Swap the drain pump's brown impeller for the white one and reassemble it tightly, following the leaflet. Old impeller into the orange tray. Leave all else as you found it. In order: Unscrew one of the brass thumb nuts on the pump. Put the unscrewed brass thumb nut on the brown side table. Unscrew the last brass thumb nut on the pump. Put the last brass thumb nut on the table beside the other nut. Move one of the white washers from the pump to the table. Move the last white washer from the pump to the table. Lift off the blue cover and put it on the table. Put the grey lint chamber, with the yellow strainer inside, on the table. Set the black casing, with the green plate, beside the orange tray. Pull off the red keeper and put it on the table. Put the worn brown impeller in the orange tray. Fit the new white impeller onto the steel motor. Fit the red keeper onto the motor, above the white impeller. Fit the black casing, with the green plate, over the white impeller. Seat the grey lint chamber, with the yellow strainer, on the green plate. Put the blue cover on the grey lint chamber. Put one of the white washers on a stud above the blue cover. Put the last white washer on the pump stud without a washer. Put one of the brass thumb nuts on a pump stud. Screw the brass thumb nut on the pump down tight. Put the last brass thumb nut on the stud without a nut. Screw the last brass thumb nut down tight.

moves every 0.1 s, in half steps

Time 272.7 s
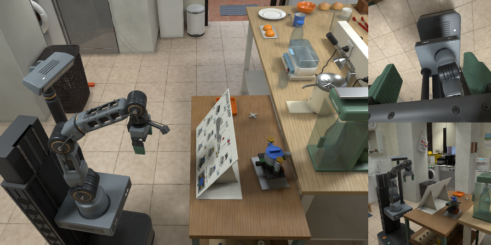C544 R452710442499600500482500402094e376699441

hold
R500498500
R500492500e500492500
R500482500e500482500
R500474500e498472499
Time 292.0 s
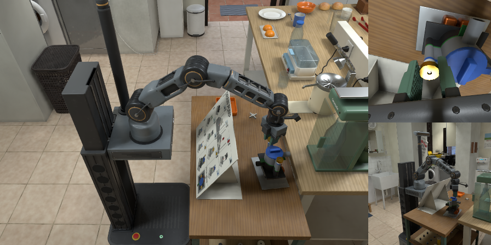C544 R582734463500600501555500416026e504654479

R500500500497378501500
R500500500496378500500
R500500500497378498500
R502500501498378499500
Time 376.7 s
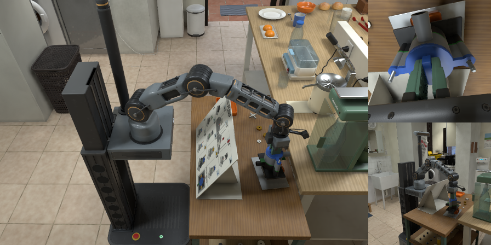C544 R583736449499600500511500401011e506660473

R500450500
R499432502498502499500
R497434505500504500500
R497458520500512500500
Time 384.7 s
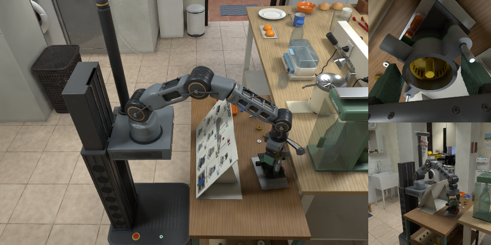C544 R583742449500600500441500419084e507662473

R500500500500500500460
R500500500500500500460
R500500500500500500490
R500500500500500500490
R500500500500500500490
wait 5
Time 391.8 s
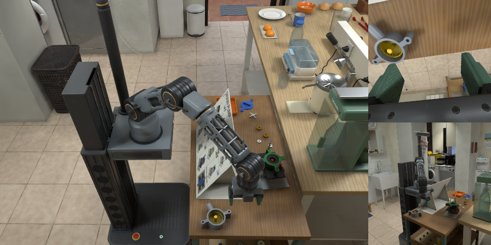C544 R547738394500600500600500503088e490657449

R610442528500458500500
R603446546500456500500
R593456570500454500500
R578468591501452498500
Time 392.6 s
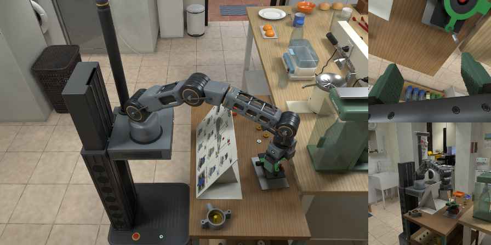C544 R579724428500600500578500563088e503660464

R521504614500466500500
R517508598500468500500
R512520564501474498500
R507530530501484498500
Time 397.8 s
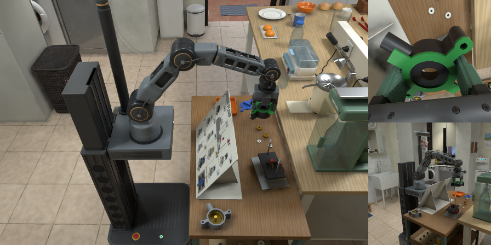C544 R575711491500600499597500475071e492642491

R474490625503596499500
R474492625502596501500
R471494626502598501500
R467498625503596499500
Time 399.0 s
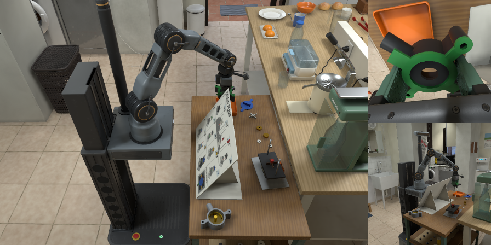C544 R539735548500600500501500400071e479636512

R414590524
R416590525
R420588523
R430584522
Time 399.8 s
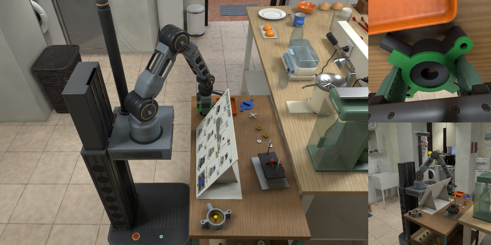C544 R517766554500600500501500400071e483643525

R500512500
hold
hold
R500500500
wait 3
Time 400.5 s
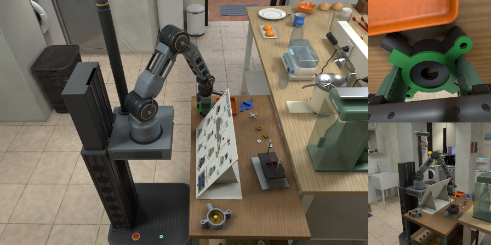C544 R517767554500600500501500400071e483644525

hold
hold
hold
hold
R500500500500500500517
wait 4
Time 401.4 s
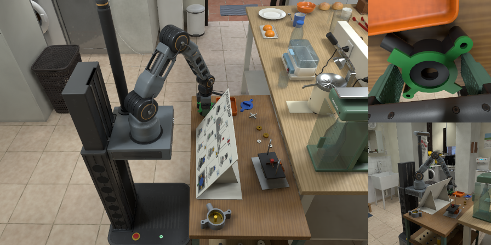C544 R517767554500600500501500400088e483644525

hold
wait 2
R500478500
R501456498500500500460
R505438496500500500460
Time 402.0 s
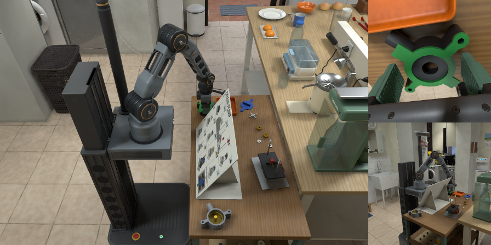C544 R517762554500600500501500400088e481641523

R516430493500500500460
R543426487500498500500
R572424479
R590420473
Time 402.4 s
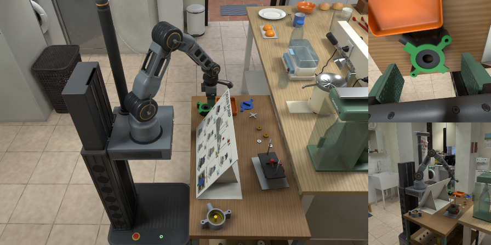C544 R526747551500600500502500400088e477636516

R595418472500498500500
R596418470
R596418468498498499460
R594424459498498499460
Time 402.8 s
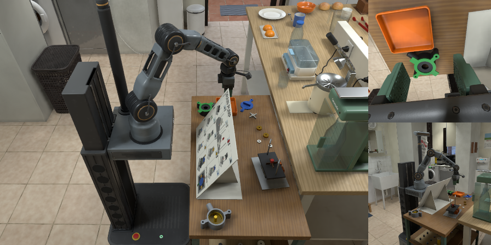C544 R546729545500600500503500400063e480636511

R592430447500496500464
R584446425
R574460407498498499500
R559480391498498499500
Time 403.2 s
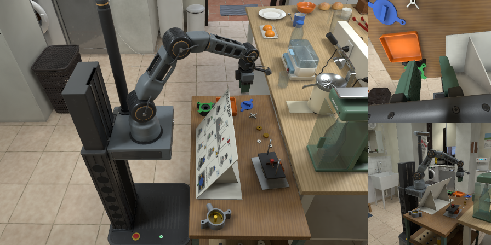C544 R564717530500600500505500400027e487639506

R544496381
R535508376498498499500
R529514374498498499500
R526516375500498500500
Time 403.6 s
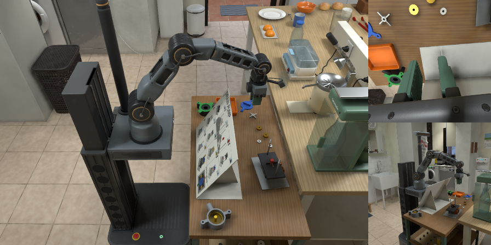C544 R572718505500600500507500400027e491641497

R527516373500498500500
R527516373498498499500
R526516375498498499500
R526516375498498499500
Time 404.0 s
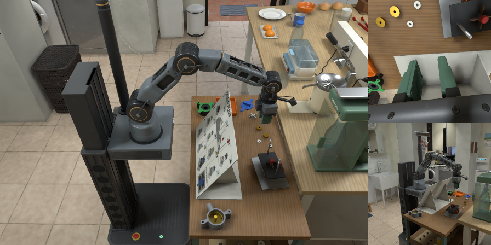C544 R577721478500600500509500400027e497645486

R527516378498498499500
R527516385498498499500
R522518401
R514528436500498500500
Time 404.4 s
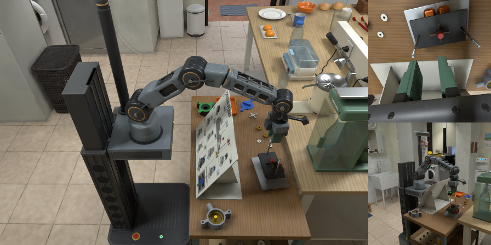C544 R583724454500600500510500400027e503654476

R507536469
R504526490
R501508498498500499500
hold
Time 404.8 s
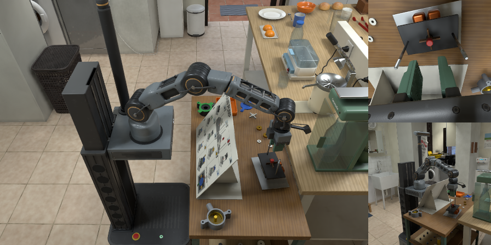C544 R583729449500600500511500401027e505657473

hold
hold
R500500500
R500512500
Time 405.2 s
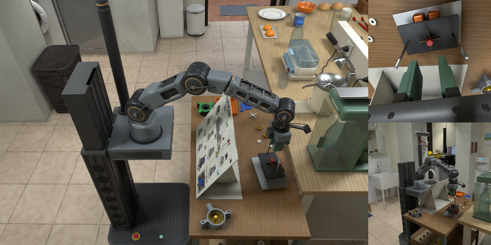C544 R583729449500600500511500401027e505657474

R498534499
R498554499
R500568500
R500570500
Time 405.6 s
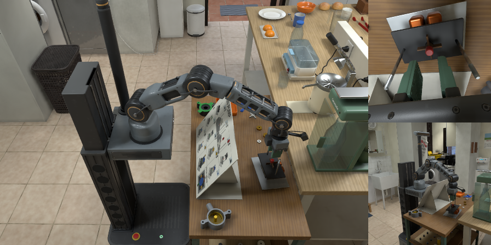C544 R583741449500600500511500401027e507660473

R500568500
R500554500
R500542500
R500526500
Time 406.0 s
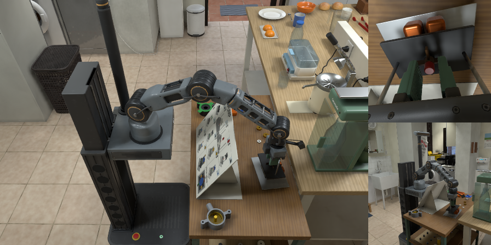C544 R583752449500600500511500401027e509665472

R500510500
R500502500
R500500500500500500473
hold
hold
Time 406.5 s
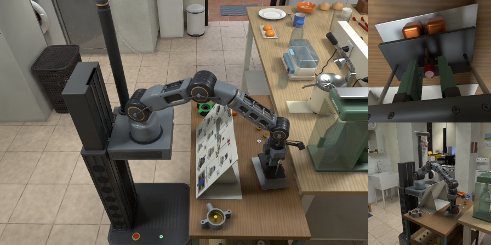C544 R583753449500600500511500401024e510666472

hold
hold
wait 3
R500498500
R500494500
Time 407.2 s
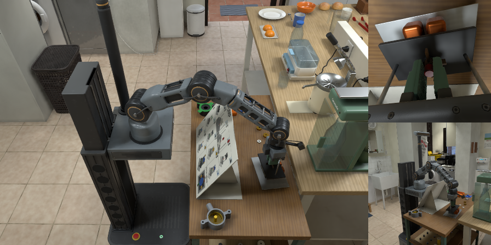C544 R583753449500600500511500401014e510666472

R500488500
R500484500
R500486500
R500490500
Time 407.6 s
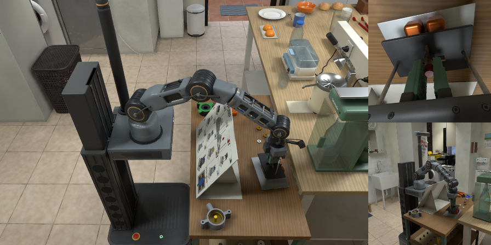C544 R583750449500600500511500401014e509665472

R500492500
hold
hold
hold
R500474500
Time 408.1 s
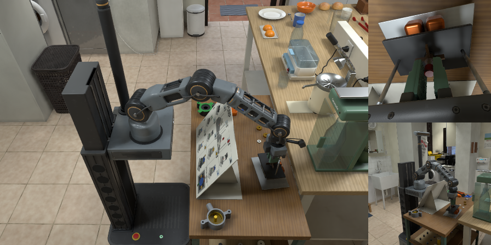C544 R583749449500600500511500401014e509664472

R500448500
R500430500
R497428501
R500424500
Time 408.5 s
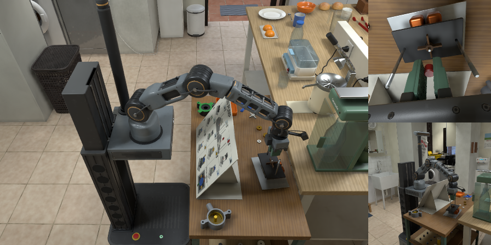C544 R583737449501600500511500401014e506659473

R499428502
R498440511
R496458526
R495484558499504502500
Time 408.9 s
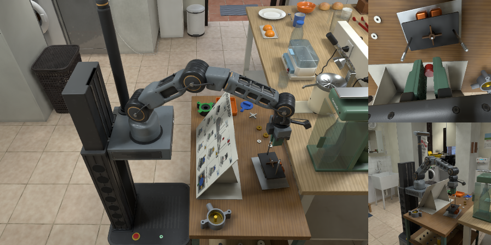C544 R583725451500600500511500401014e503655475

R493510587500512500500
R491524612500528500500
R489530616502548501500
R491544601502570501500
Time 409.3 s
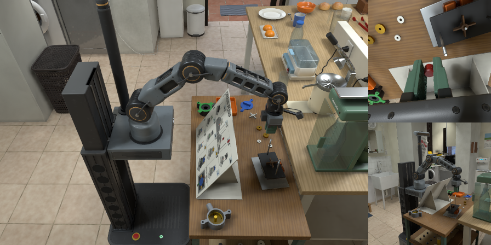C544 R581727473500600499490499400014e501650484

R493564578503586499500
R496594547503598499500
R499618525501604498500
R499630509501602498500
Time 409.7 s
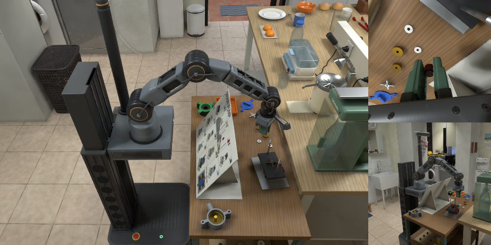C544 R580746485500600500429500429014e506655489

R501626503501596498500
R501604498501580498500
R501578498501560498500
R501550498500532500500
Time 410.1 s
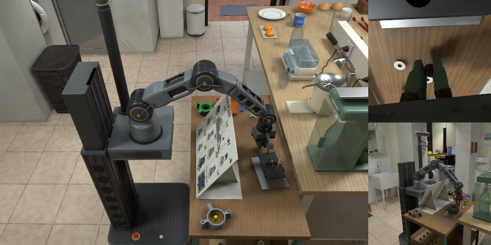C544 R580768485500600500402500480014e513666489

R501532498500512500500
R501514498
hold
hold
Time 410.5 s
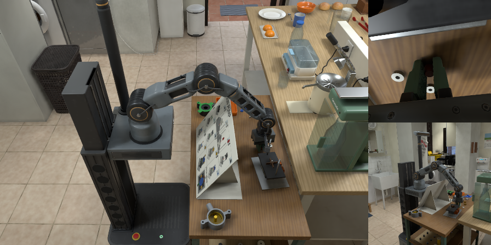C544 R580772485500600500401500486014e514668489

R500500500
hold
hold
hold
R500500500500500500513
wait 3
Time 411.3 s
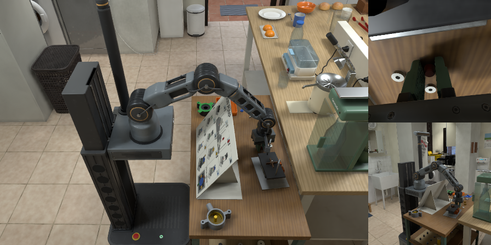C544 R580772485500600500401500486024e514668489

hold
hold
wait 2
R498478499500496500535
R497450498500488500500
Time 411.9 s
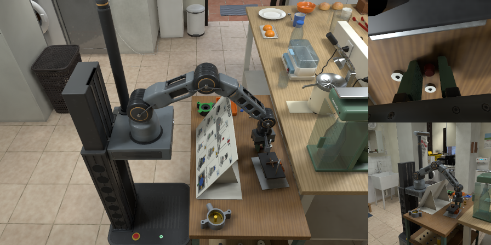C544 R580771485500600500401500484027e514667489

R495418492500466500500
R492398486500442500500
R487386471500428500500
R481386455499426502500
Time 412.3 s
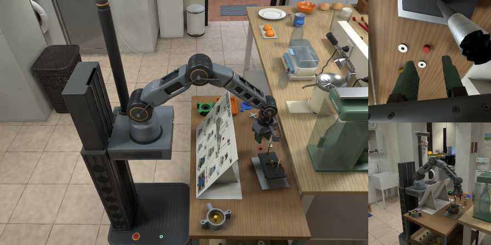C544 R579751482501600500413501450042e506655487

R480392438499422502500
R483402426499420502500
R500416410497414501500
R516436402497412501500
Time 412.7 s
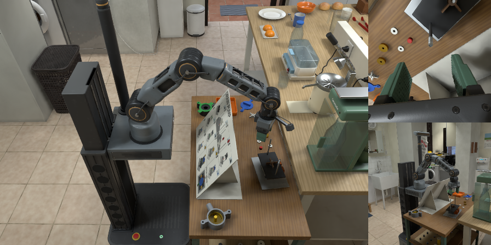C544 R576730467500600500456500410062e498647482

R533464405499422502500
R539490418499436502500
R530516448500452500500
R518532476500466500500
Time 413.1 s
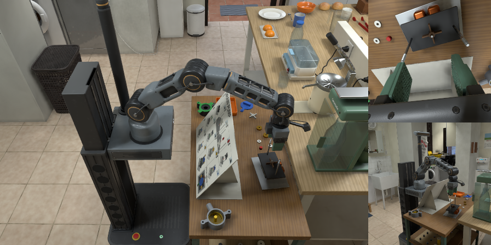C544 R582726450500600500503500400062e503655474

R505524492498482499500
R501510498
hold
hold
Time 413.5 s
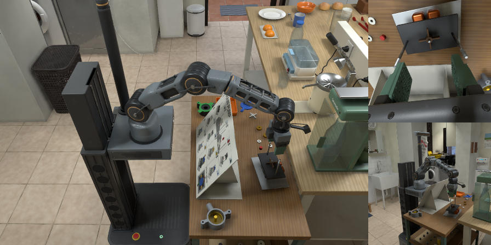C544 R583729449500600500511500401062e505657474

R502526501
R500552500
R500572500
R501578498
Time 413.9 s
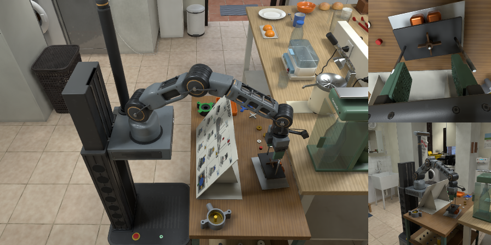C544 R583738449500600500511500401062e506660473

R500578500
R500572500
R500556500
R500542500
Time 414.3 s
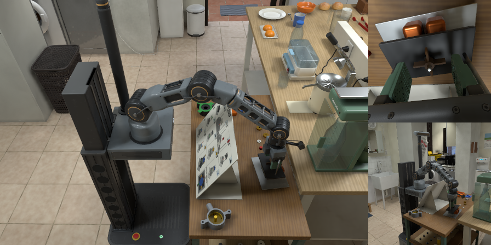C544 R583753449500600500511500401062e510666472

R500520500
R500506500
hold
R500500500500500500460
R500500500500500500460
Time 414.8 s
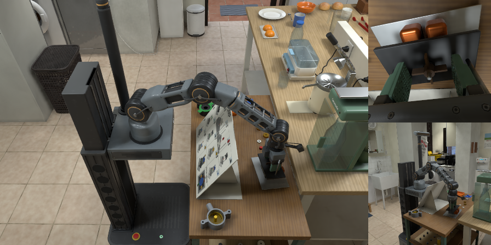C544 R583756449500600500511500401062e511667472

R500500500500500500460
hold
R500500500500500500460
R500500500500500500460
